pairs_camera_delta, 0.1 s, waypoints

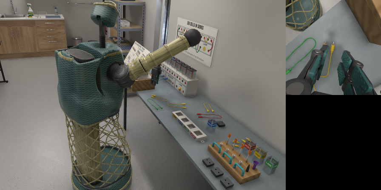R 106 -117 1986, -10 87 49, 51 -37 77, 32. Base. Camera 957, 5 -88 -46

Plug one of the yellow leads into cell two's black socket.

position x=-1 y=+30 z=+15 rotation rx=+0.6 ry=+0.6 rz=+0.4 | base forward=+0 left=+0 turn_left=+0.0
